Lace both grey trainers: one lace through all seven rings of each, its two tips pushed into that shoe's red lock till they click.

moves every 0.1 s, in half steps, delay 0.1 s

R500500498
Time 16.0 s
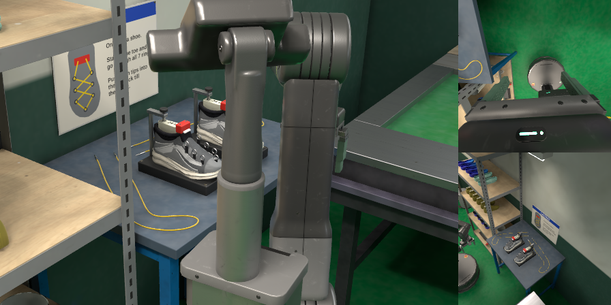C525 R547655571500600500589500455110e531565485

B501499502
B505496507
B511493514
B516489522
B521485529
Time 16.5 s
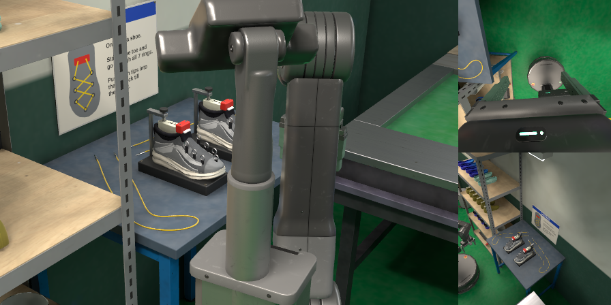C525 R547654573500600500590500457110e533565486

B526482536
B531479542
B535476548
B540473554
B544471559
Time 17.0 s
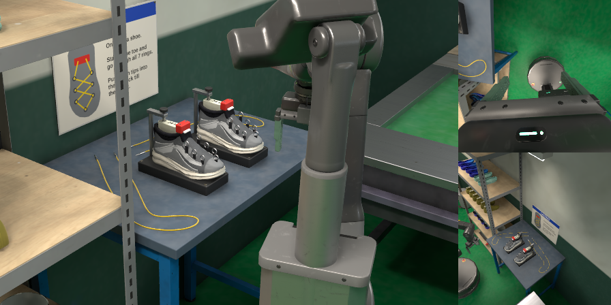C525 R545655585500600500596500472110e544565496

B547469564
B551467569
B554465573
B556464575
B558463578
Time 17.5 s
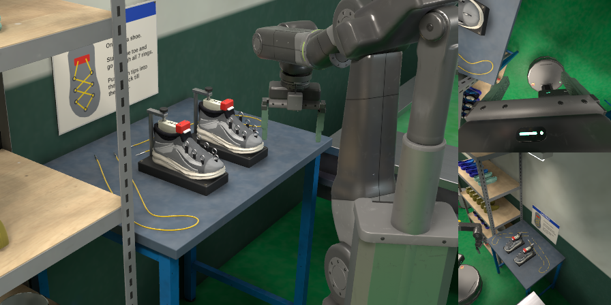C525 R538655604500600500600500497110e559565517

B560462580
B561462582
B562462583
B562461583
B562461582
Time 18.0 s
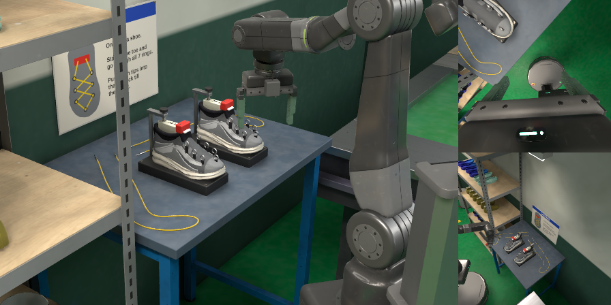C525 R523655624500600500596500528110e570565547

B561462581
B559463579
B557464577
R499498498 B554465574
B552466570
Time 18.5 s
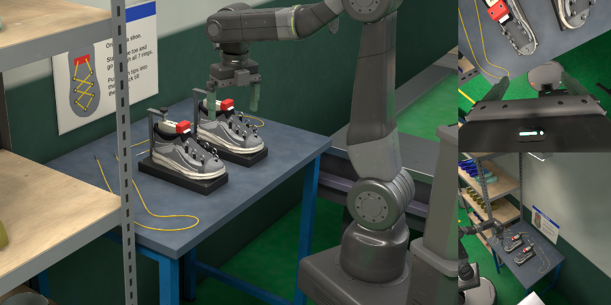C525 R504655638500600500583500555110e571565579

B549468566
B545470561
B541473556
B537475551
B533478545
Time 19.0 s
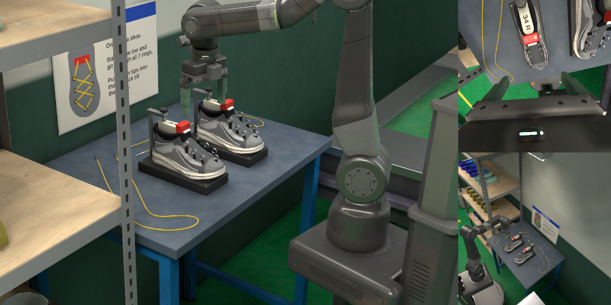C525 R486654644500600500568500573110e565565603

B528481538
B523484531
B517488525
B512491518
B507495510
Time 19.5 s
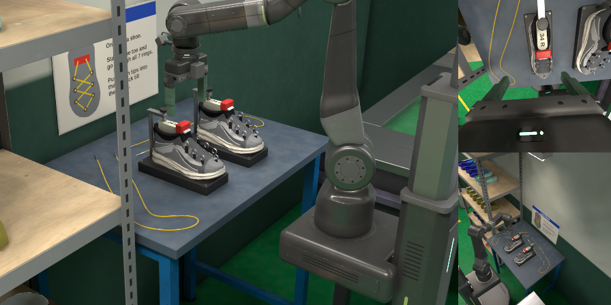C525 R477655646500600500559500581110e559565616

hold
hold
hold
hold
hold
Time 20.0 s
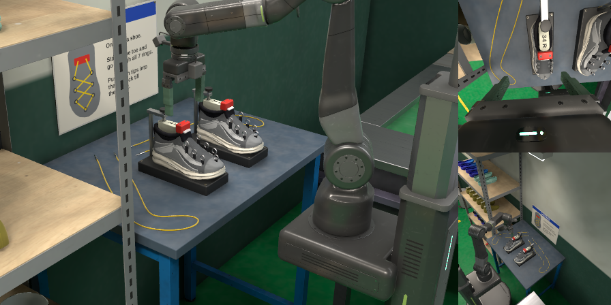C525 R476654646500600500558500582110e558565618

R509486515500500500460
R517468532500500500460
R529448553500500500460
R537434570500500500460
R542422583500500500460
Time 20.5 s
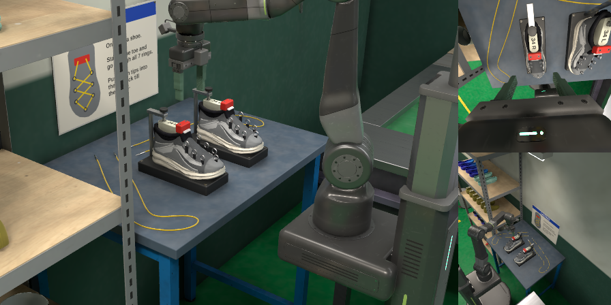C525 R480646654500600500558500582065e561565618

R545416587500500500460
R542422583500500500479
R537434570
R525454549
R515470530
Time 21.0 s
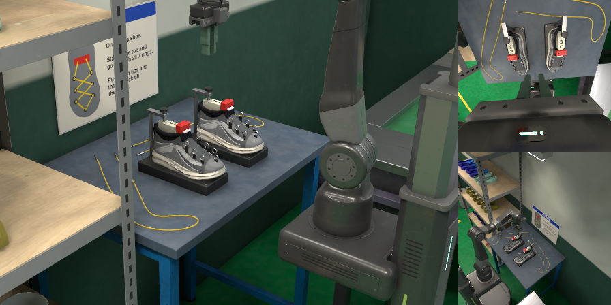C525 R490626675499600499558501582016e565564620

R507486515
R504496504
hold
hold
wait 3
R502498498
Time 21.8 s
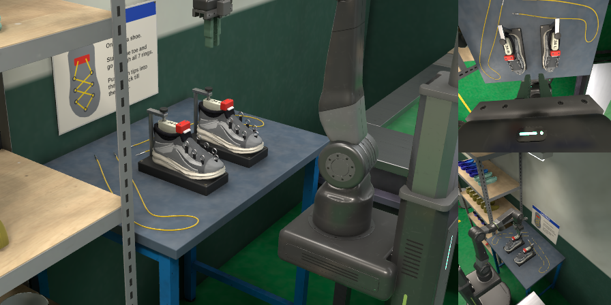C525 R492624678500600500558500582016e565564621

hold
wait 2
R500504500
R500514498e500514500
R502528498e500530500
R502540500e500540500
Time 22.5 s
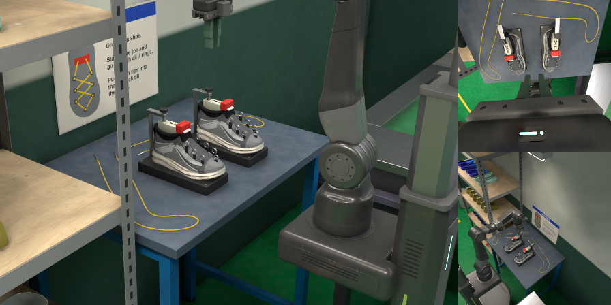C525 R492625678500600500558500582016e565565621

R502550500e500542500
R500550500e500542500
R500542498e500542500
R500540498e500542500
R502540500e500542500
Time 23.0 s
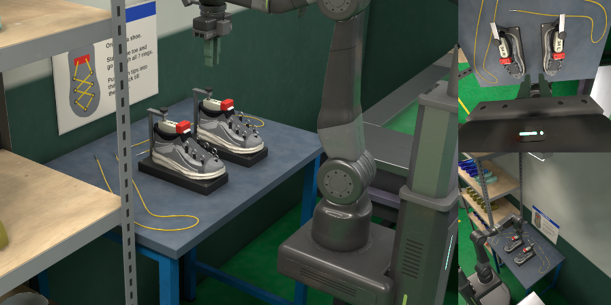C525 R492638678500600500558500582016e565576621

R502540500e500542500
R502540500e500542500
R500542498e500542500
R500540500e500542500
R502530500e500542500
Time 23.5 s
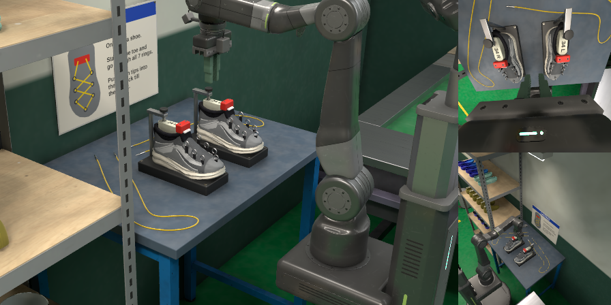C525 R492649678500600500558500582016e565588621

R502516500e502530500
hold
hold
hold
hold
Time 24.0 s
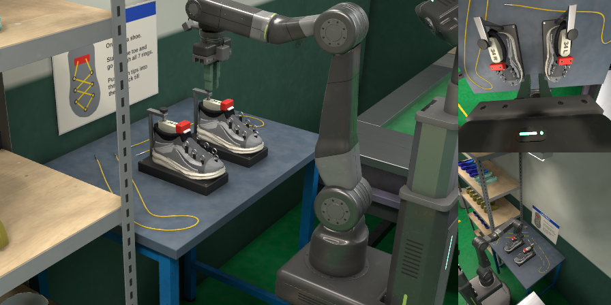C525 R492653678500600500558500582016e565594621

hold
R489512505500512500500
R473528509500528500500
R454546517500546500500
R441560524500562500500
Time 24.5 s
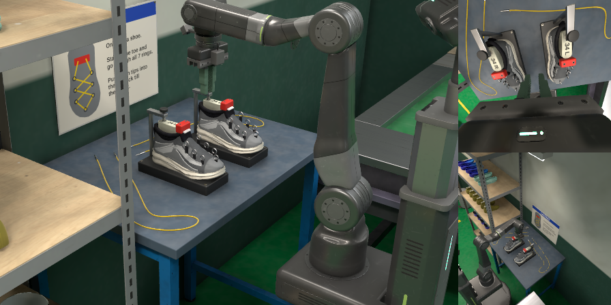C525 R488658679500600500569500573016e562594622

R431572529500576500500
R424578530502582500500
R423580530502584500500
R423578530500584502500
R424578532500584502500
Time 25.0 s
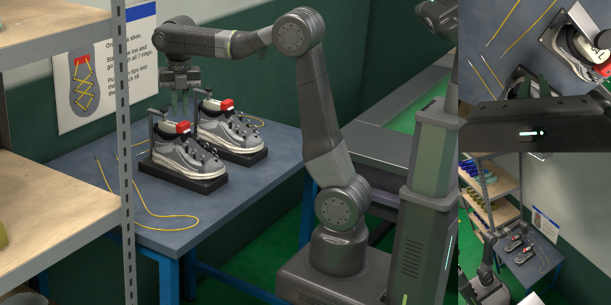C525 R468678687501600500600499508016e542600632

R426578531500582500500
R433570527502574500500
R443556522502564502500
R460538514502546502500
R475524509500528502500
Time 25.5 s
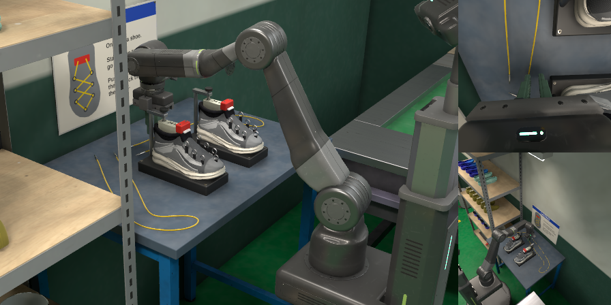C525 R450696695501600500583499444016e522611641

R489510505500514502500
R500502502
hold
hold
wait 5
R498510496500502500500
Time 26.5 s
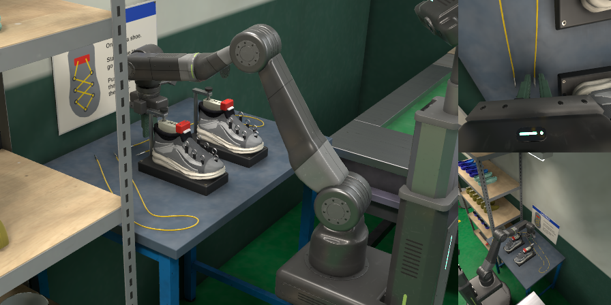C525 R447699696500600500577500436016e519614643

R495524491500506500500
R491532487500508500500
R489532487502508500500
R493528491502506500500
R496522496500504500500
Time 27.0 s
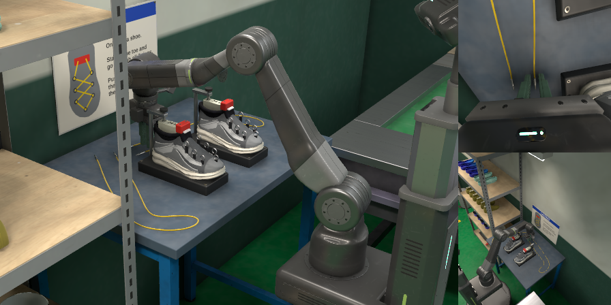C525 R445705694500600500574500432016e516615643

R500516498
R500514498
hold
hold
R500504498500500500484
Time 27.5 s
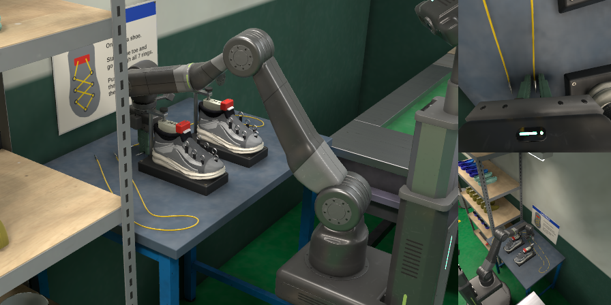C525 R445709693500600500573500431016e515617643

hold
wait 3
R502504500
R502500500
R502482500500496500500
R502458500500490500500
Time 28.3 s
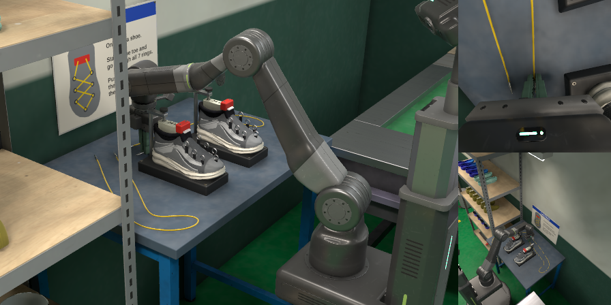C525 R445709693500600500573500431004e515617643

R504424498500480502500
R508406501500470500500
R516406506500454500500
R523424508500440500500
R527444511500436500500
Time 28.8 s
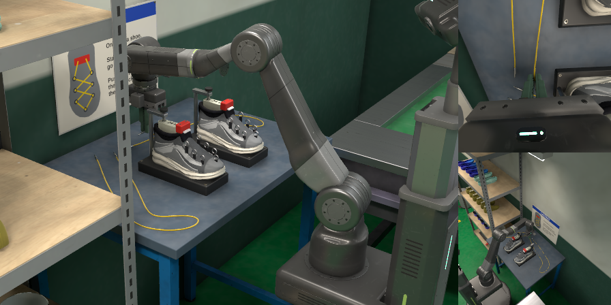C525 R446691694500600500587500451004e520612641

R527464511500440498500
R523478508500452498500
R519484506500460500500
R528484503500448500500
R540480500500432500500
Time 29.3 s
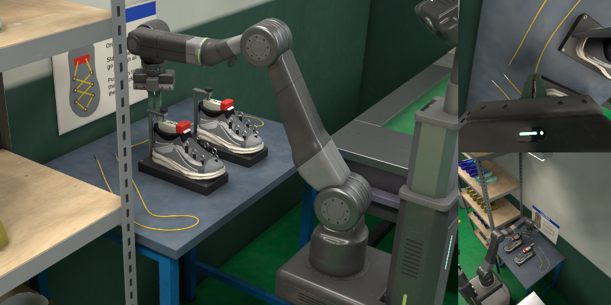C525 R452681696500600500600500499004e525609641

R551480491500420500500
R558484482500412500500
R564490468500408498500
R571494457500408498500
R578498448500408500500
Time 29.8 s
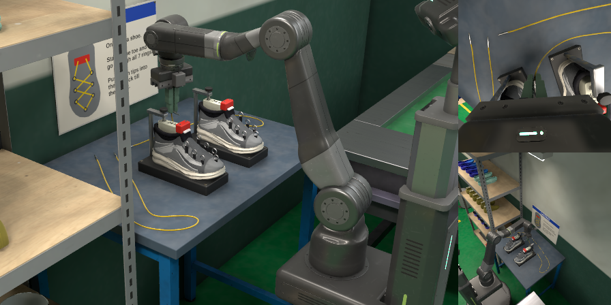C525 R466677693500600500573500568004e537602636

R582498444500410500500
R591500441500412498500
R601500436500414498500
R607500433500422500500
R609502433498432500500
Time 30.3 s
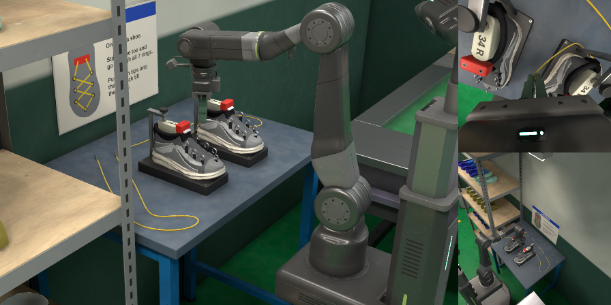C525 R489677677500600501498499600004e561595623

R603504436498442498500
R594502443500448498500
R575504459502456500500
R552510479504462502500
R523518506509462507500
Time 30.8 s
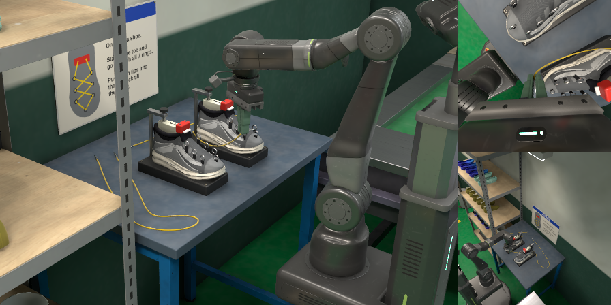C525 R515678662499600501447498585004e588594609

R503524528513460511500
R492530543516462516500
R487532551516464516500
R494526544511476511500
R503520532505488507500
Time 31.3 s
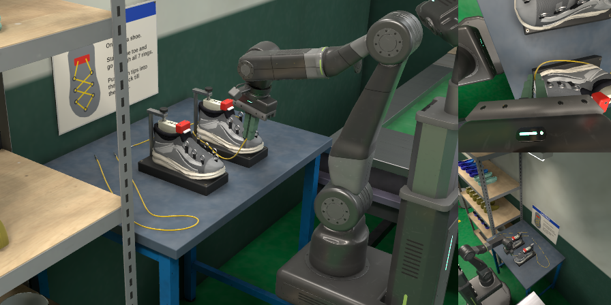C525 R517685669486598510422483560004e590595607

R504510517504496502500
hold
hold
hold
hold
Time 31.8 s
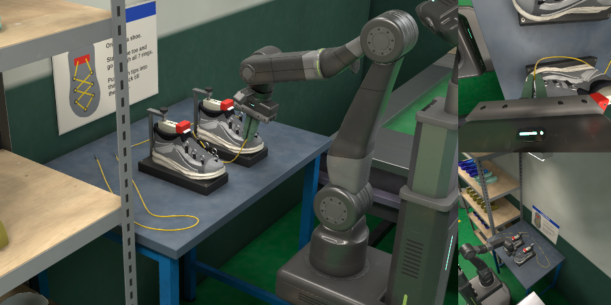C525 R517688673483598512419479555004e588594607

hold
hold
R498500502
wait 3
R505500507
R511500513
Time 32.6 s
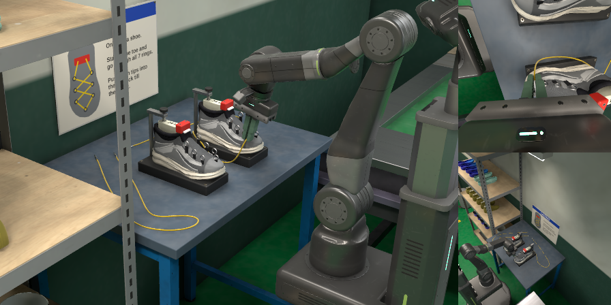C525 R517688674483598512419479555004e588594607

R512500517
R514500520
R514500520
R512500517
hold
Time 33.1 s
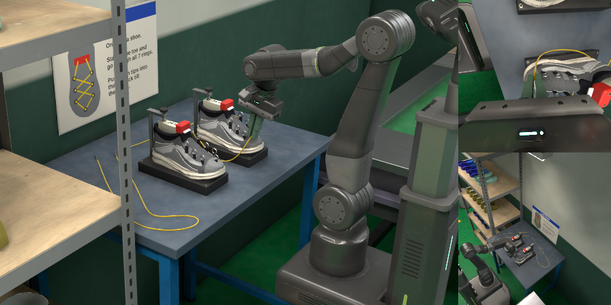C525 R521688679483598512419479555004e586594607

hold
hold
R500500500500500500510
hold
hold
hold
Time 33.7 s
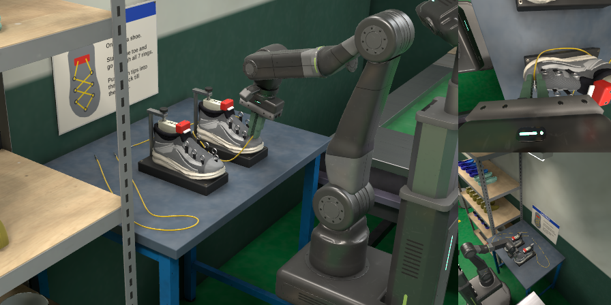C525 R521688679483598512419479555014e586594607

R500492500
R502478498498500502500
R508476501493500505500
R513486507487496511500
R518498518480494516500
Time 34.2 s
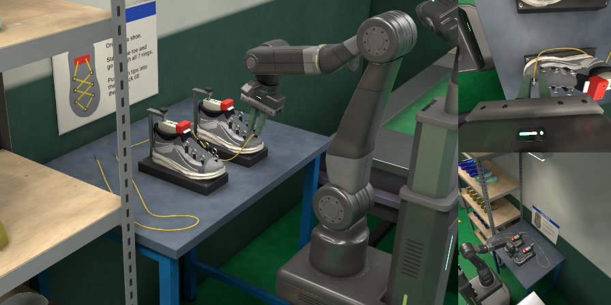C525 R522684679481598510420479556014e587594606

R523508527473492523500
R519512526473492523500
R508518517482494516500
R497522506491496507500
R492524497
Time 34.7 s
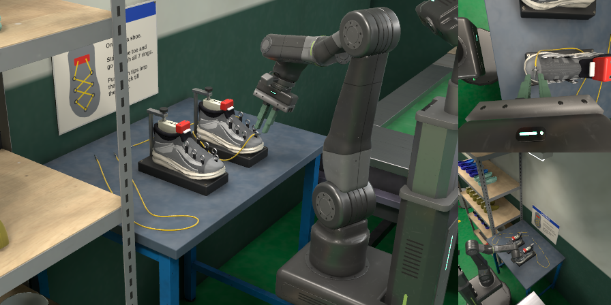C525 R526687685464593489420476555014e578593612

R492518495
R496508498
hold
hold
hold
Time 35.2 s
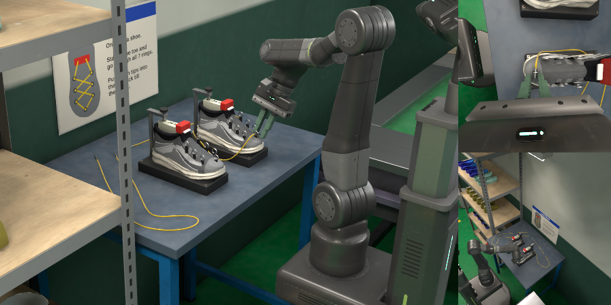C525 R525690684463592488420476555014e576593614

R500502500500500500486
hold
hold
hold
hold
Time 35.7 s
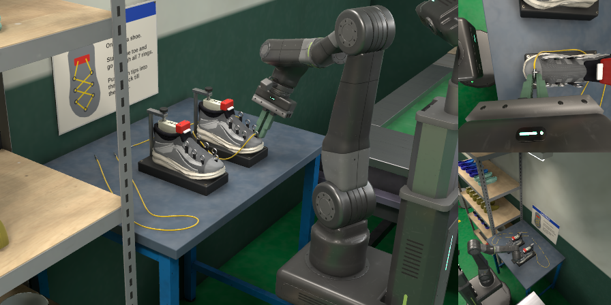C525 R525690685463592488420475555005e576593614

hold
hold
hold
R509494509500502498500
R518486520500504498500
R522464520500510496500
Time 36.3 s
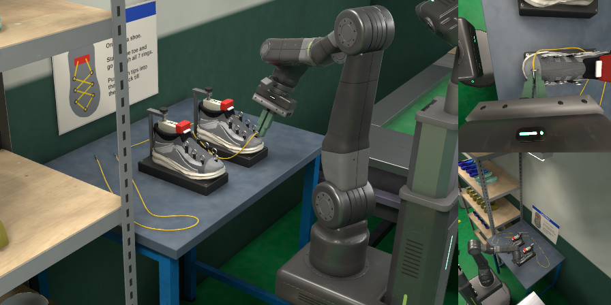C525 R526689686463592488421476556004e576593615

R518442520501518492500
R515416530501524490500
R511398545503528490500
R512386556503530492500
R512380558503530492500
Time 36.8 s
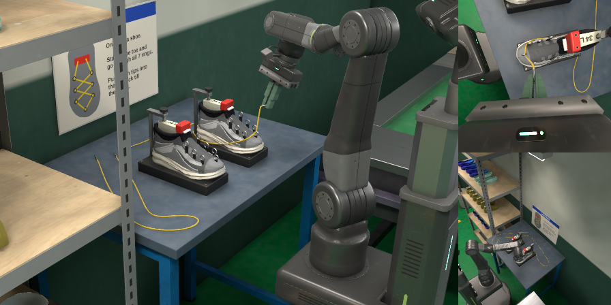C525 R531669695469595497432480571004e578593611

R514378560503530490500
R514376560503532490500
R512376560503532492500
R512382558503530492500
R511398549503526492500
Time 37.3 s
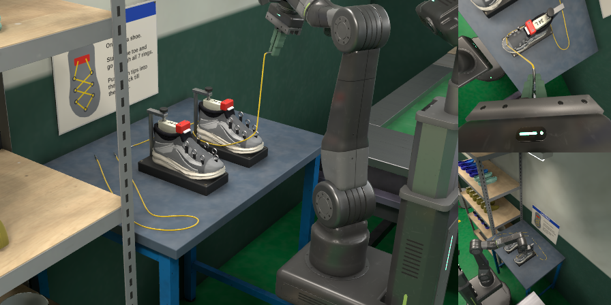C525 R534635711477597507454483587004e574593618

R510418539503522494500
R505448527502518496500
R503480514500516498500
R500518502498518500500
R499552494496526500500
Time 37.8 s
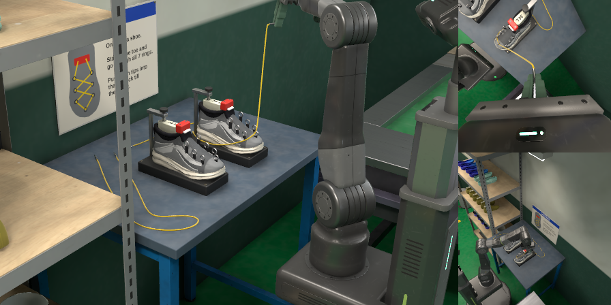C525 R536621719483598512470483594004e570594628

R498584484494538501500
R496610479492548503500
R496624478490554503500
R496632478488556503500
R498634476490558503500
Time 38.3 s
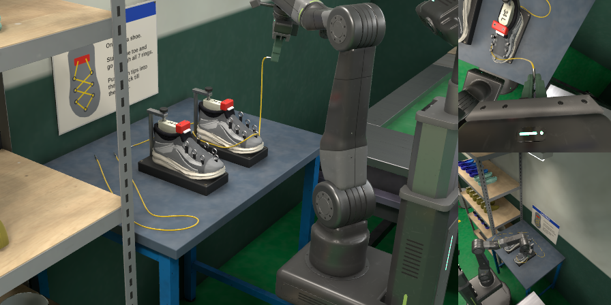C525 R535648715486598511511491599004e573593621

R500632476490556501500
R505626474490548499500
R513622473490538497500
R525612470492526495500
R535602469493516493500
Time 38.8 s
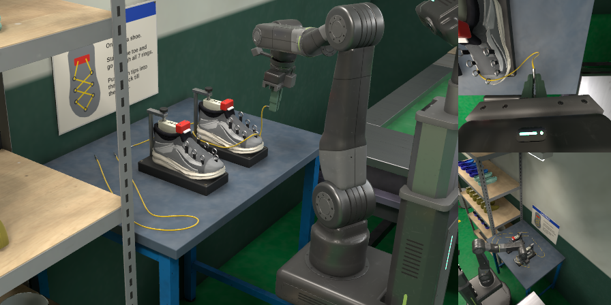C525 R537683708491599507553499585004e572594622

R541594468491508489500
R543588468491502489500
R541568470495500491500
R537548474497498494500
R533528475
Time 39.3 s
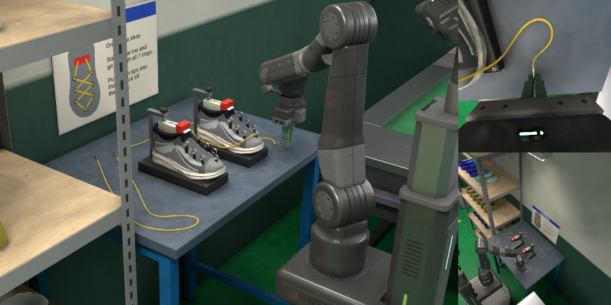C525 R548706700499600501557500582004e569594627

R526514481
R513502489
R504500496
hold
hold
R500498498500500500510
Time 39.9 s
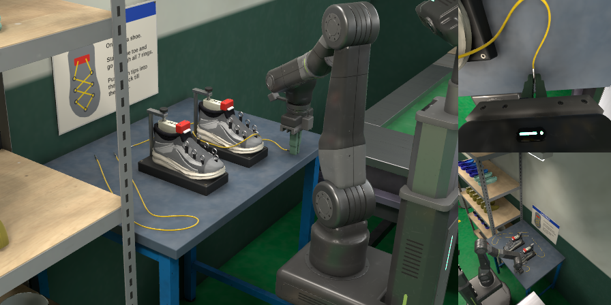C525 R553709697500600500557500582004e570594626

hold
hold
R498500500
hold
hold
hold
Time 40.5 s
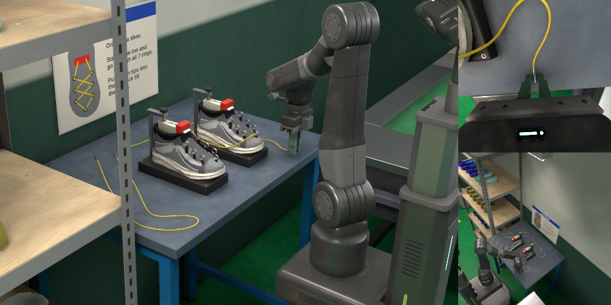C525 R553709697500600500557500582014e570594626

R491500505
R483500512
R478500516
R478500516
R481500512
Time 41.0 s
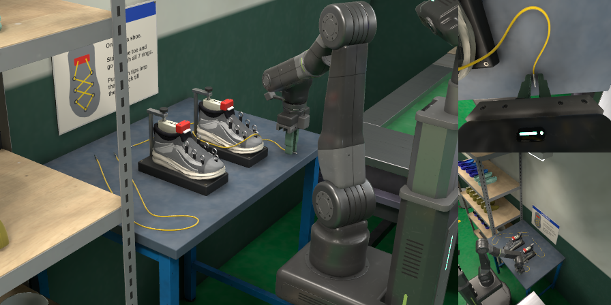C525 R550709699500600500557500582014e569594628

R487504509
R494502503
R496502502
hold
hold
